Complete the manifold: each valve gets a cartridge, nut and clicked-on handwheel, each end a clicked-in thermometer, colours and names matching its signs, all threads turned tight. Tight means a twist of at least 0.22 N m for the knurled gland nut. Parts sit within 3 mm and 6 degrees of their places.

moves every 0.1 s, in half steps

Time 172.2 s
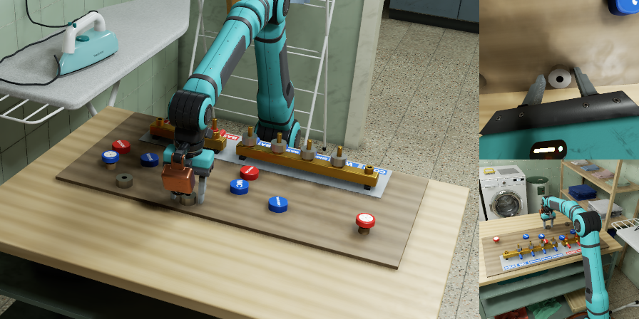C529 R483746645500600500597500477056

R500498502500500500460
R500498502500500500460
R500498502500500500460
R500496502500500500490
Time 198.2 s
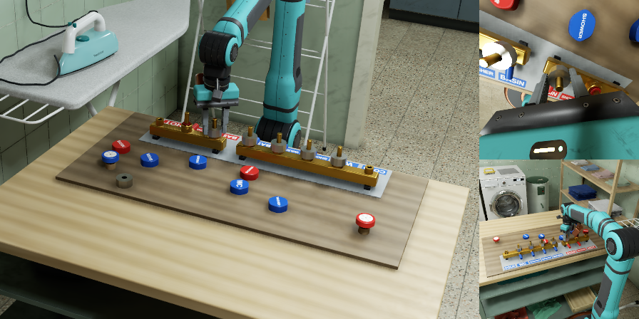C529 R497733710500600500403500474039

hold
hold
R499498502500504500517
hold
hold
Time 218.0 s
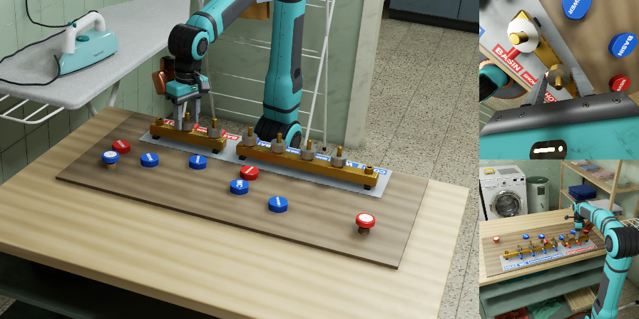C529 R478732718500600500438501421049

R501498501499358501500
R501498502498358501500
R501498502500358500500
R500498502500360500500
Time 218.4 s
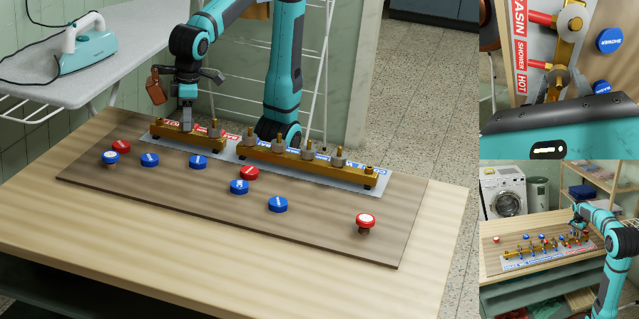C529 R478732718500600500517500402049

R500496502500360500500
R501496502500358500500
R502498501500358500500
R502498501500358500500
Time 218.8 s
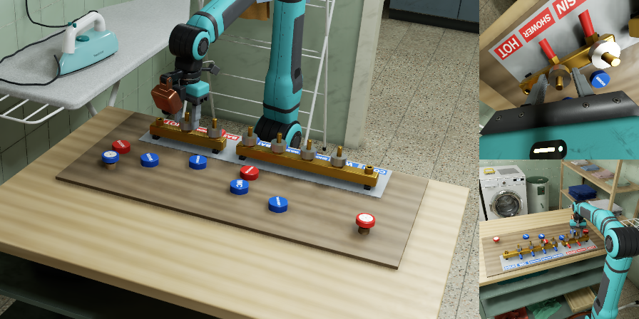C529 R478732718500600500585500447049

R500498500500358500500
R501498502500358500500
R500498502500358498500
R500498502500358498500
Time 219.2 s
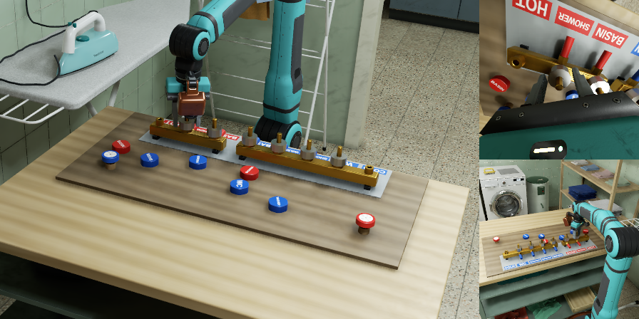C529 R478732718500600500596500527049

R500498502500384500500
R502498501500428500500
hold
hold
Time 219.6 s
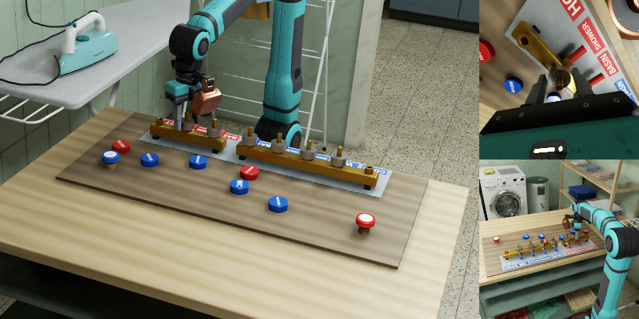C529 R478732717500600500577500564049

R502498501500500500460
R500498503500500500460
R500498503500500500460
R499498502500500500490
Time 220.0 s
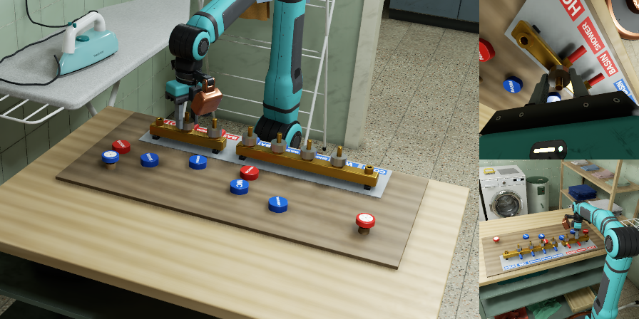C529 R478732718500600500576500564039

R499498502500526500490
R499498502500570500490
R499498502500612500500
R499498502500634500500
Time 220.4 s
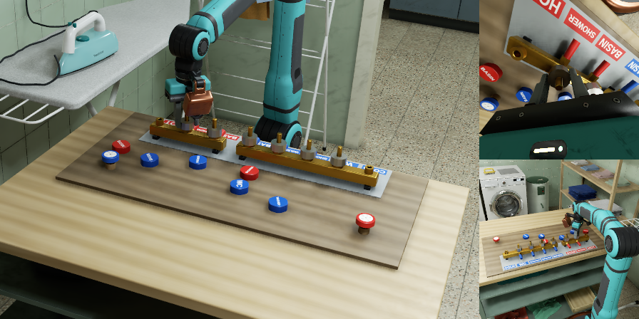C529 R478732718500600500596500528039

R499498502500640500500
R500498502500642500500
R500498502500644500500
R500498502500644500500
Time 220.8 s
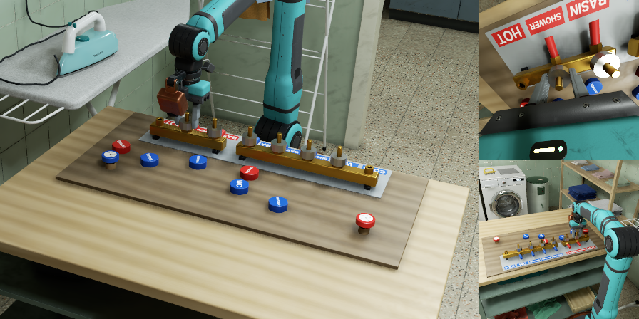C529 R478732718500600500585500448039

R498498501500644500500
R498498501500642500500
R499498502500642500500
R499498502500642500500
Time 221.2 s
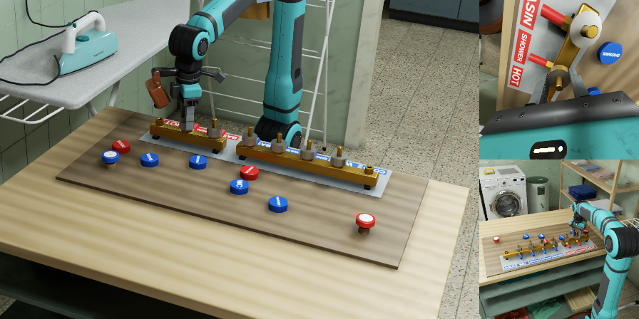C529 R478733717500600500529500404039

R499498502500644500500
R500498502500644500500
R498498502500644500500
R499498503500642500500
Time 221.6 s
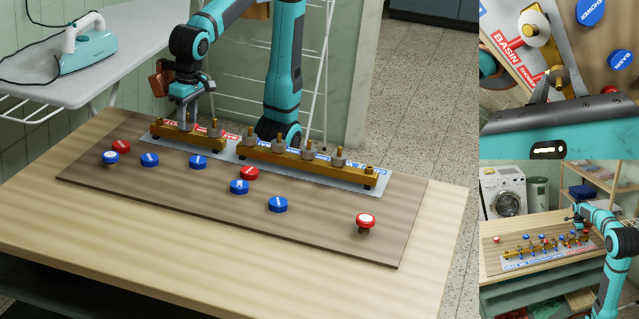C529 R478733717500600500448500415039

R499498503500642500500
R499498501500642500500
R499498502500642500500
R499498502500644500500
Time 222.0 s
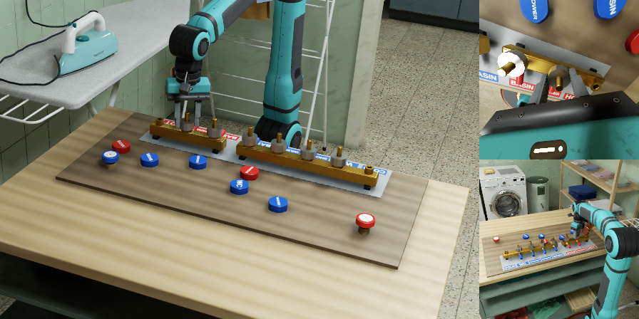C529 R478733717500600500400500492039

R500498502500618500500
R500498502500574500500
hold
hold
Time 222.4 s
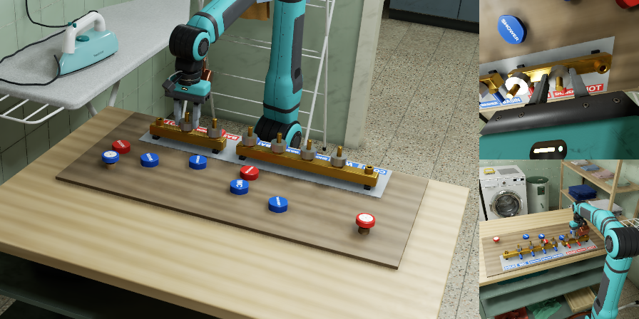C529 R478733717500600500406500534039

hold
hold
R499498503500500500510
hold
hold
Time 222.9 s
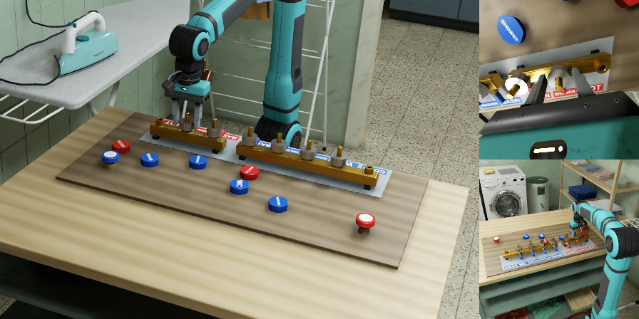C529 R478733718500600500406500534049

hold
R503496501500476500500
R503498501500430500500
R503498501500390500500
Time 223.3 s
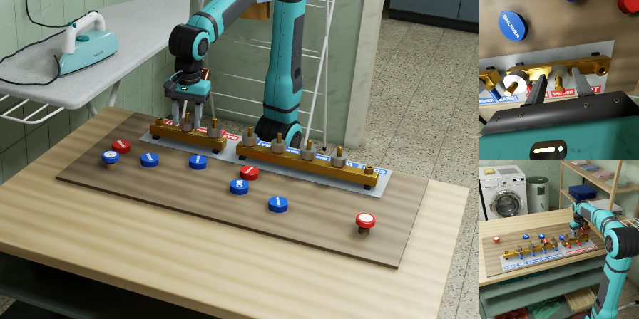C529 R478733718500600500402500521049

R500498502500366500500
R500498502500360500500
R500498502500358500500
R502498501500358500500
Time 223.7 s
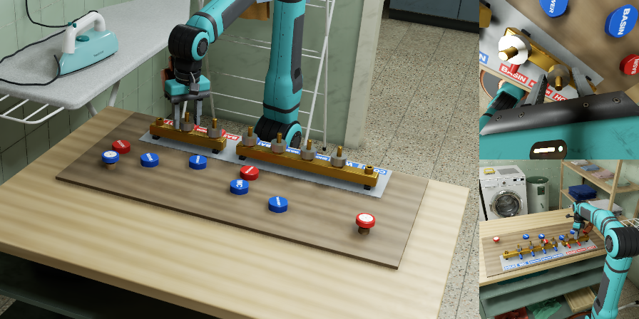C529 R478733718500600500412500453049

R502498501500358500500
R501498501499358501500
R501498502498358501500
R501496502498358501500
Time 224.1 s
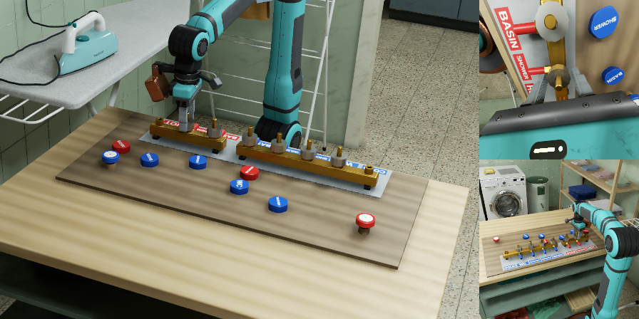C529 R478733718500600500486500401049

R500496502500358500500
R500498502500358500500
R502498501500358500500
R502498501500358500500
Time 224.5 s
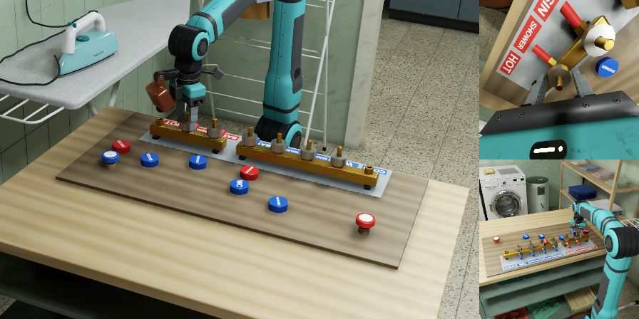C529 R478733718500600500564500423049

R502498501500360500500
R501498502500360500500
R501498502500358500500
R500498502500358500500
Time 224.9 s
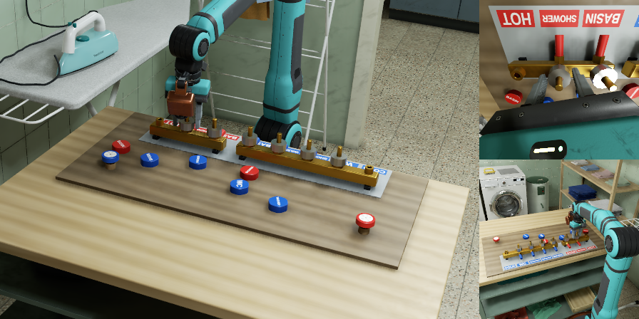C529 R478733717500600501600500496049

R500498502500358498500
R500498502500384498500
R499498502498428499500
hold
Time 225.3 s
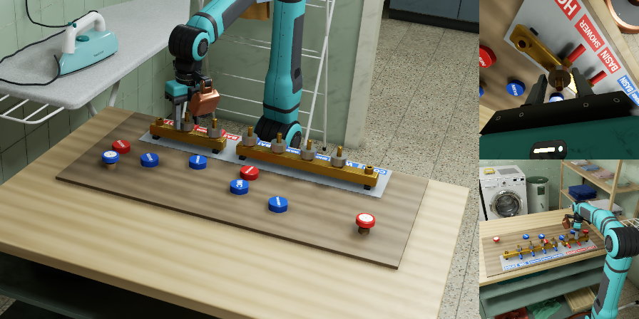C529 R478733717500600500579500562049

R502498501500492500500
R502498501500498500460
R502498501500500500460
R502496501500500500460
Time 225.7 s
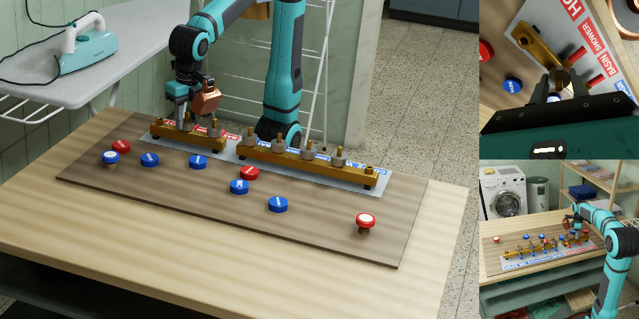C529 R478733718500600500576500565039

R500496500500500500490
R500496500500526500490
R500496500500570500490
R500498500500610500500
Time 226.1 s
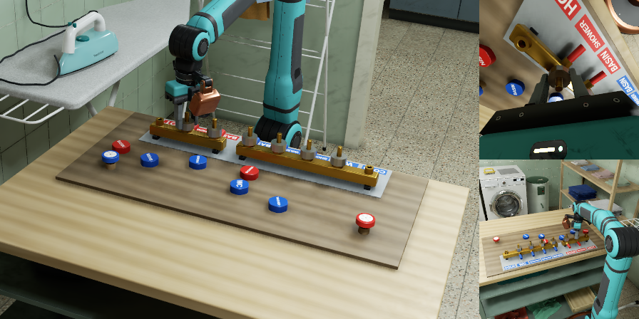C529 R478733718500600500584500554039

R500498500500634500500
R500498500500640500500
R500498500500642500500
R500498500500642500500
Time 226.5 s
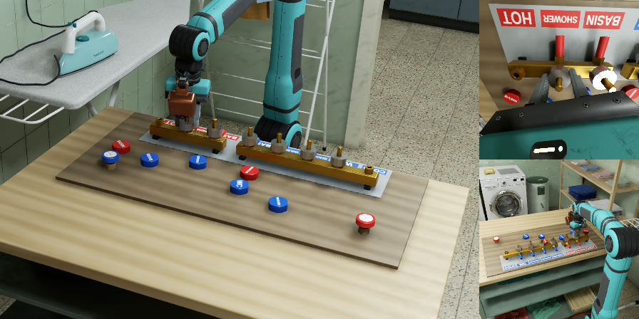C529 R478733718500600500599500488039

R500498500500644500500
R498498501500644500500
R498498501500642500500
R499498502500642500500
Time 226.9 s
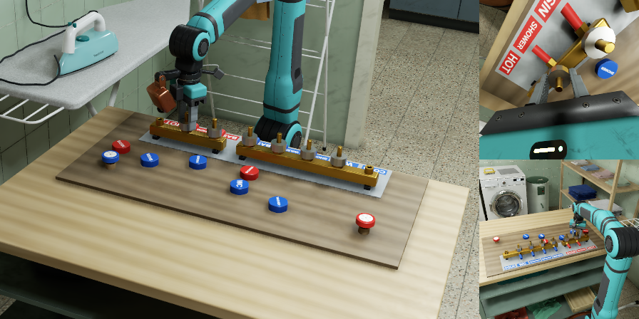C529 R479733718500600500558500418039

R499498502500642500500
R497498501500644500500
R498498502500644500500
R498498502500642500500
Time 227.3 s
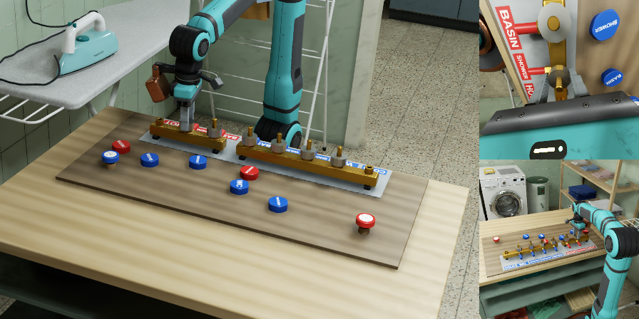C529 R479733717500600500468500405039

R499498503500642500500
R499498503500642500500
R499498501500644500500
R499498502500618500500
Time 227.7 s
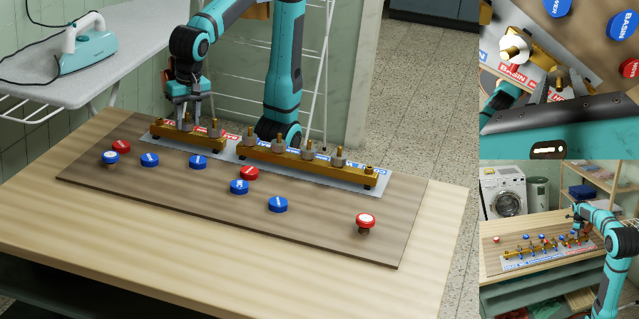C529 R478733717500600500409500459039

R498496504500574500500
hold
hold
hold
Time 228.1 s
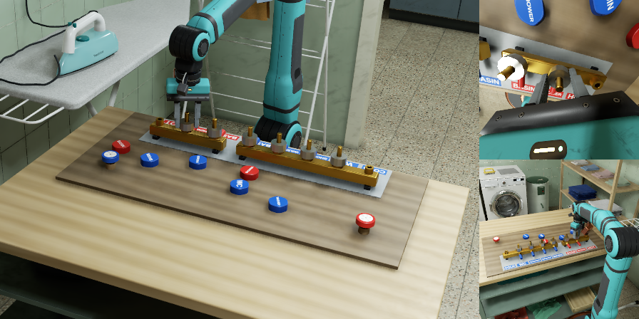C529 R478733717500600500401500489039

hold
R500496502500504500517
hold
hold
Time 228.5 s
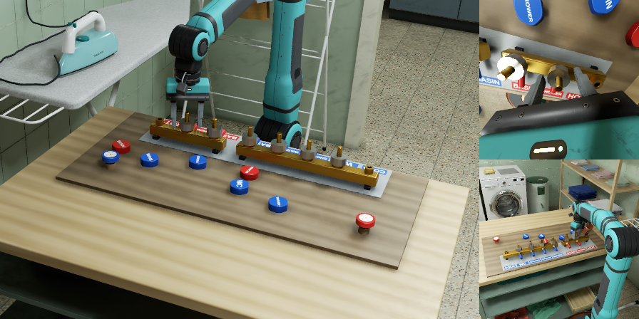C529 R478733717500600500401500490056

R500498502
R500484502
R502456502
R498428500500490500507
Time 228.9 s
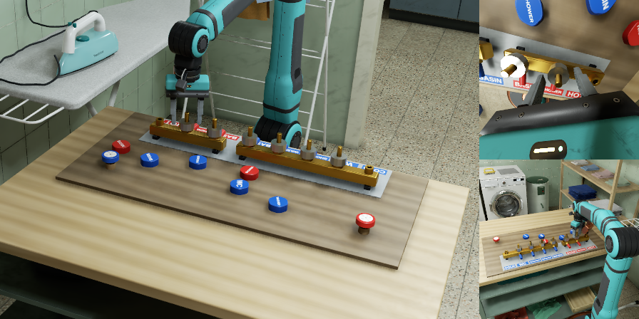C529 R478729717500600500400500490056

R495412493500470500500
R479424474500444500500
R458456447500416500500
R437498421500394500500
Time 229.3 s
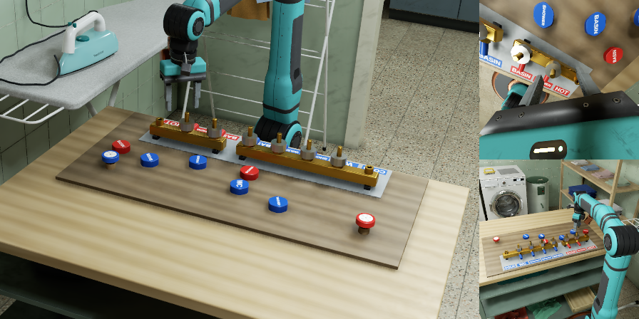C529 R474718712500600500410500457063

R427534407500380500500
R427556408500374500500
R432566414499374502500
R440564427498380501500
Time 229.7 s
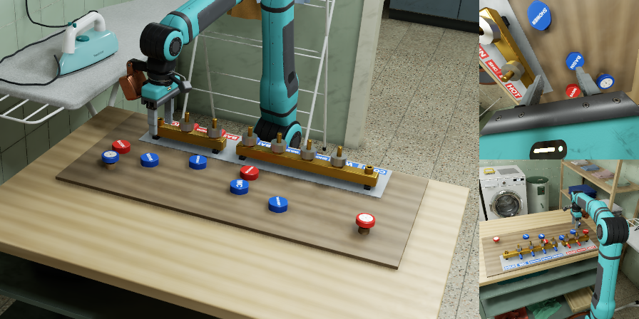C529 R461727696500600501462501407063

R454552443498390501500
R470534463498416501500
R485514482498450500500
hold
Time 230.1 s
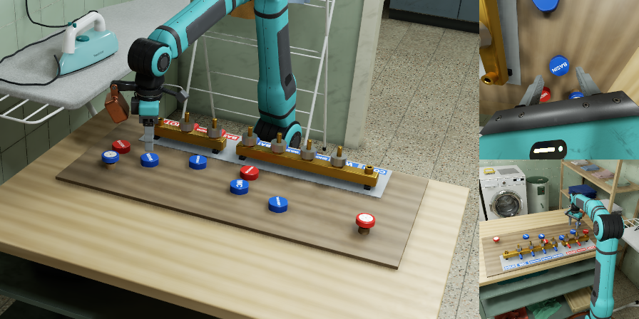C529 R456733690500600500507500400063

hold
R502498502
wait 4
R502498500
hold
hold
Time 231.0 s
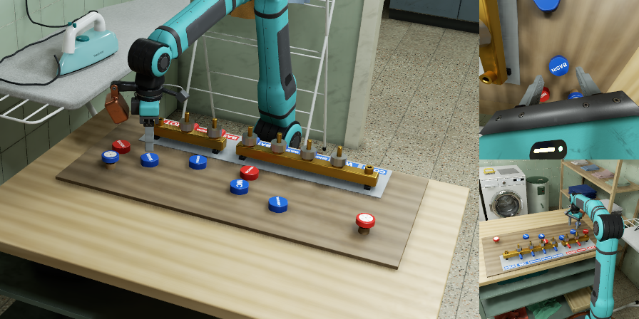C529 R456733690500600500508500400063

R502520502
R502542502
R502558502
R502558500
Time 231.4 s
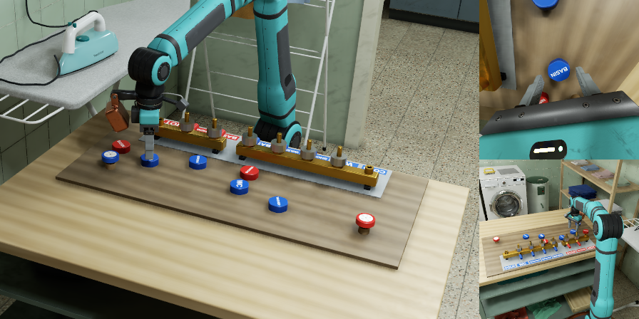C529 R456739690500600500508500400063

R502546502
R502532502
R502516502
hold
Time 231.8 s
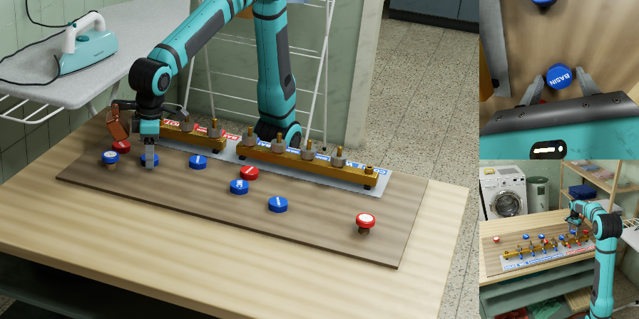C529 R457746690500600500508500400063

R500500500
R500498500500500502460
R500498500500500502460
R502498502500500500460
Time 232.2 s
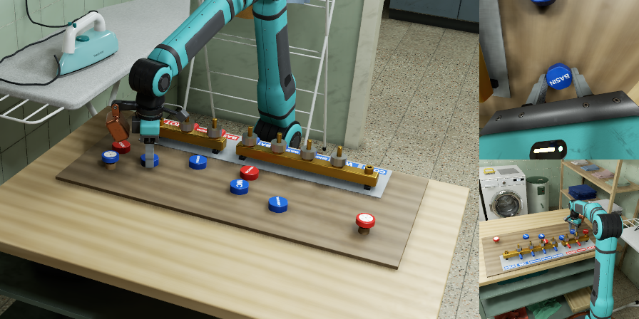C529 R456746690500600500508500400046

R502498502500500500490
R502498502500500500490
R500498502500500500490
hold
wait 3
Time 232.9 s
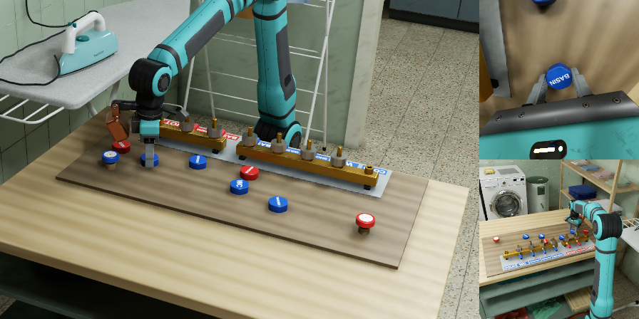C529 R456746690500600500508500400046

R502470500
R506442502500498500500
R524424506500490500500
R545424510500480500500
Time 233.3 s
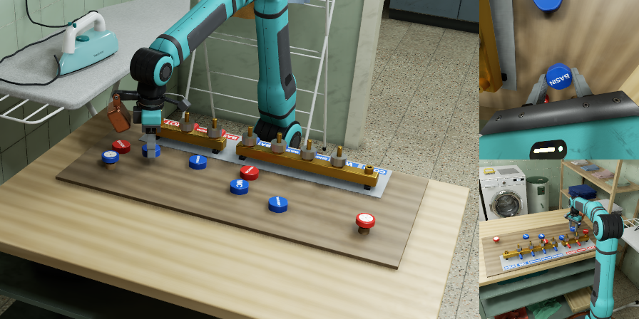C529 R458738690500600500511500401046

R579432514500470500500
R604438519500464500500
R622440523500458500500
R628440524500452500500
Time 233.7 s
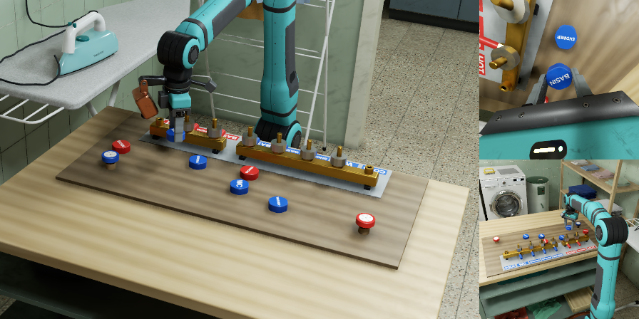C529 R475727693499600500532500405046

R629442524501448498500
R630446524501446498500
R630456524499448497500
R633468526499450497500
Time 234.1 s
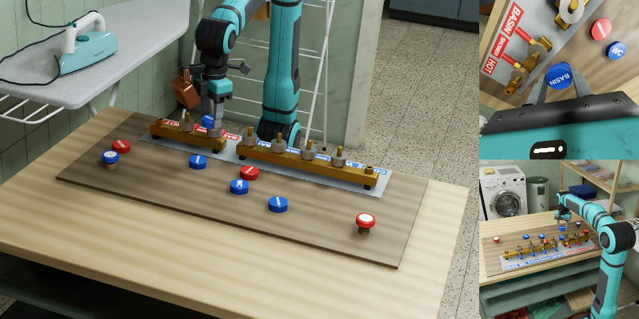C529 R497719697499600500559501420046

R630482526498454499500
R622490523500458500500
R600498518500464500500
R573500513500472497500
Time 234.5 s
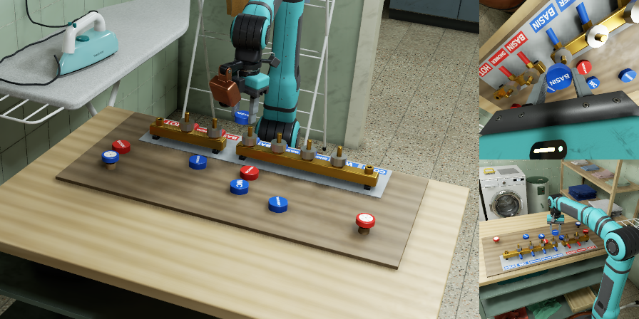C529 R517717700499600500577501436046

R541500507500482497500
hold
R505498504
hold
hold
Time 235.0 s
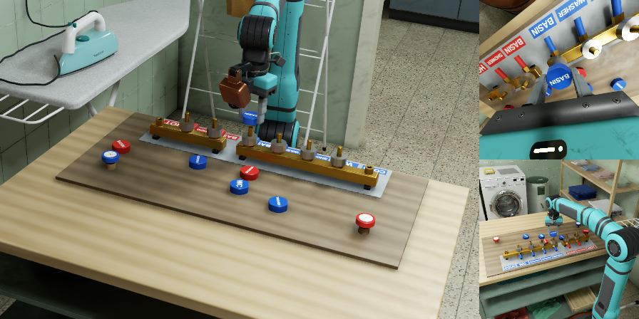C529 R520718701500600500581500441046

hold
R501508502
R501518502
R501524502
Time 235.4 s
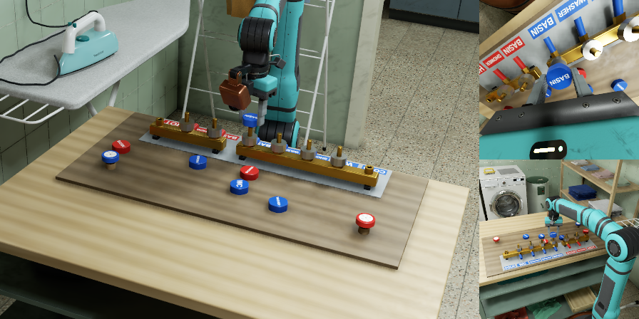C529 R521720701500600500581500441046

R498524501
R500524503
R500524503
R501524502
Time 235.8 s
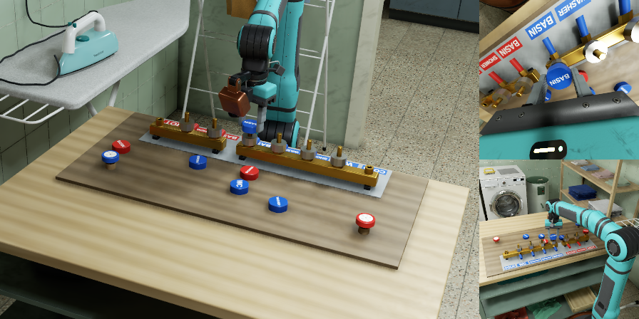C529 R520724701500600500581500441046

R501524502
R501526502
R500530500
hold
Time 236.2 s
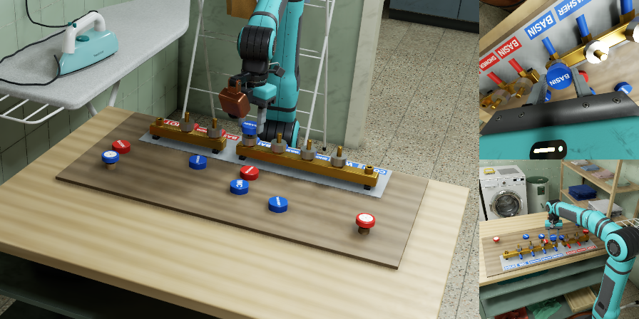C529 R520725701500600500581500441046

hold
hold
R501518502
R501506502
R501500502
R501494502
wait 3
R501494502500500500517
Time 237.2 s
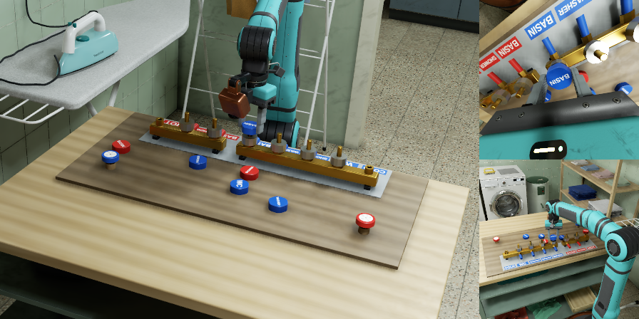C529 R520725701500600500581500441046

hold
hold
hold
R500484500
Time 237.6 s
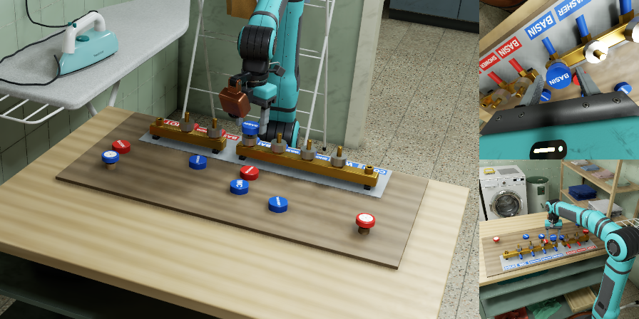C529 R521724701500600500581500441063

R500460500
R499448486500502500500
R500454460500506500500
R501482434500508500500
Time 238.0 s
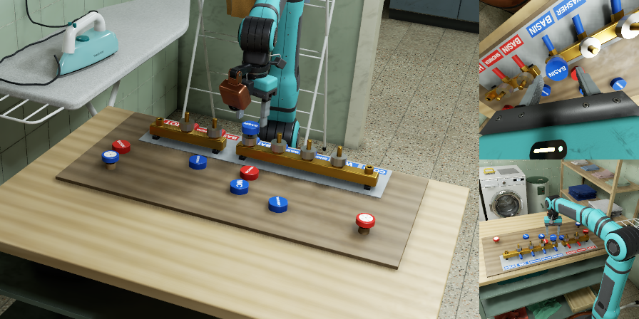C529 R521717699500600500580500440063

R500512417500510500500
R500544419500512500500
R501570430500512500500
R501580448499512498500
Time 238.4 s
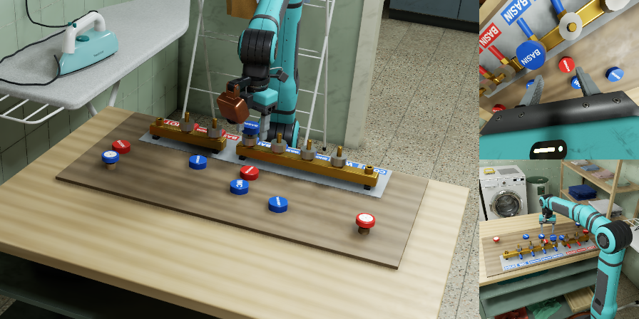C529 R521721686500600500576500435063

R501570465499510498500
R500546479
R500522489499504501500
hold
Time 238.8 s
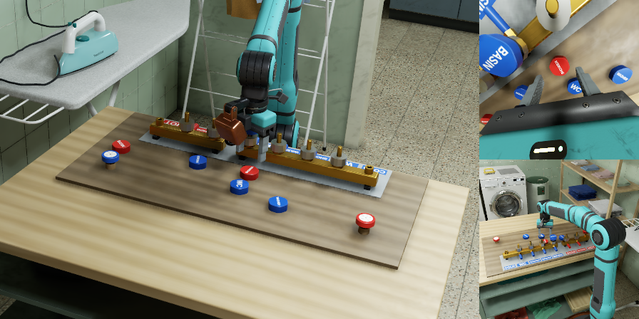C529 R521733679500600500573500431063

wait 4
R498498504
hold
hold
hold
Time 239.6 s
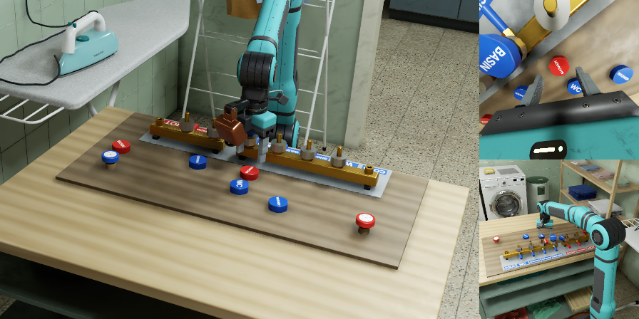C529 R521733679500600500572500431063

R499518501
R499540501
R499558501
R500558503
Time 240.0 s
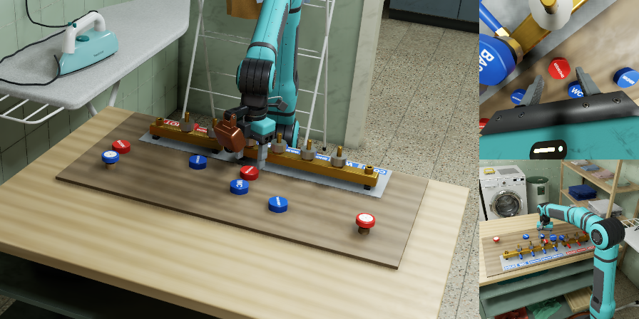C529 R520739679500600500572500431063

R500546503
R500532503
hold
R500506503
